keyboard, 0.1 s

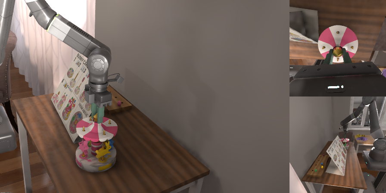R -121 574 931, 0 100 0, 65 0 -76, 29. Base. Camera 1570, 5 45 89, 99 -10 0

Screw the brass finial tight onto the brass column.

> e1 x10
